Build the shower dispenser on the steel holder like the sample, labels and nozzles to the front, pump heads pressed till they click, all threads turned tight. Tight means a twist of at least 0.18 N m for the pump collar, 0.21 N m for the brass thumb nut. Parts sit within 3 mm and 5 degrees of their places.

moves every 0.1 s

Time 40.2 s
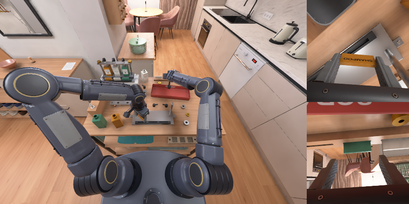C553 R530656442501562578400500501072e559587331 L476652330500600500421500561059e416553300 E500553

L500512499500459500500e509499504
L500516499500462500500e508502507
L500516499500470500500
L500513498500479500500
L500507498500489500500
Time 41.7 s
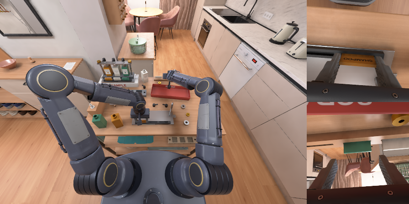C553 R530656442501562578400500501072e559587331 L476664330500600500400500500059e423554305 E500553

L500506499500499500510
L500505499500500500507
hold
hold
hold
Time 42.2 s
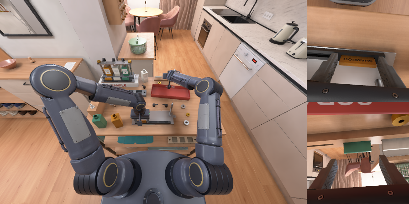C553 R530656442501562578400500501072e559587331 L476666330500600500400500500069e423555306 E500553

L500499499
hold
hold
hold
R500506506 L500496499
R500513514501500500500 L500492499
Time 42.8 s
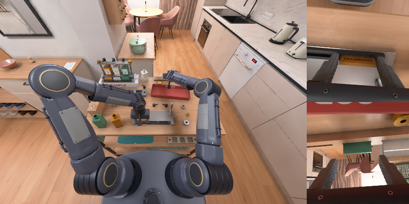C553 R531658445501562578400500501072e559589331 L476665330500600500400500500066e423554306 E500553

R500517518 L500489500
R500515518 L500489499499500500500
R500512514 L500490499
R500509510 L500492499
hold
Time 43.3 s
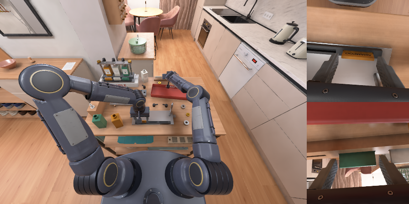C553 R531666453501562579400500501072e554604336 L476660330500600499400500500066e422552303 E500553

R500500500
R500498499
R500499499500500500482
L500499499
R500499498
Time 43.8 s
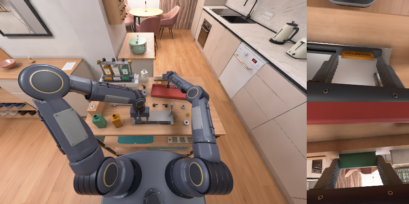C553 R531666453501562579400500501059e554605336 L476660330500600499400500500066e422552303 E500553

hold
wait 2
R500499498500500500494
R500497498 L499498499
R500489498 L495489499501500500500
R498479496 L489478498
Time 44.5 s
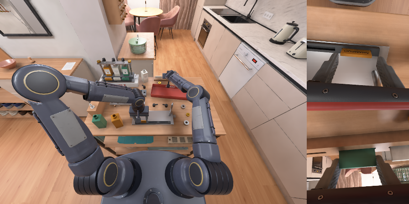C553 R531663453501562579400500501059e554604335 L475657330500600500400500500066e421551301 E500553

R491473486 L481468497
R484473474e505461490 L473462497e480486463
R477476462e503455486 L462461497
R473480453 L454464497
R473484449500500500500 L450469496
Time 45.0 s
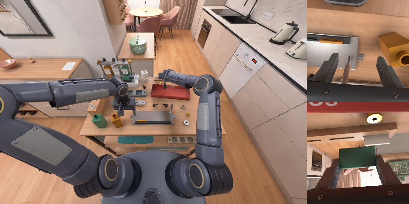C553 R520650435501561579400500501059e555582329 L456637329500600500400500500066e412543278 E500553

R475487446 L447473496
R478489445e498467480 L444477496
R480490445e501472480 L443481496
R483490444e501474480 L443484496
R485489441 L442485496
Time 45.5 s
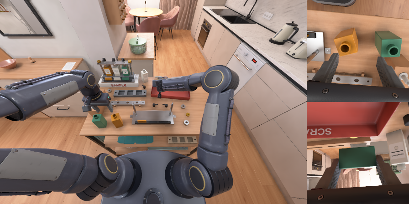C553 R508644405500561579400500501059e554563317 L424626328501600500400501500066e415538257 E500553

R489489441 L442486496
R492490442 L443487496
R496490442 L448488497
R500490441 L455489497
R504490439 L464491497
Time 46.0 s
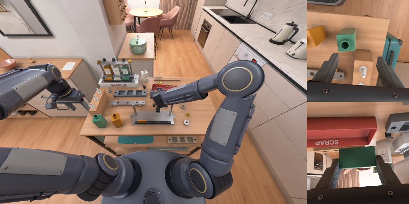C553 R506638373500561579400500501059e556549304 L396620327501600500400501500066e416537254 E500553

R507491440 L475493497
R510495442500500500500e510486475 L488496499
R512501442
R514516448
R513530455
